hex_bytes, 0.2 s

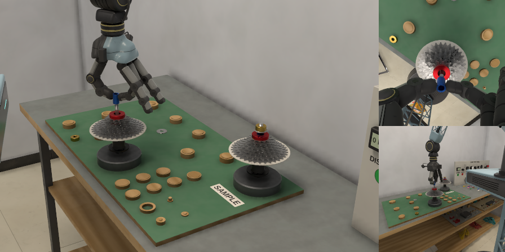R -189 539 1335, 0 100 0, 93 0 -37, 13, tips 0 -20 157, 30 114 166, 0 16 160, -30 106 171. Camera 740, 0 42 91, 100 -1 0

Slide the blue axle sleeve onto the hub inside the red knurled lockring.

80480C844800800800FFF800800800800800800800800800800800800
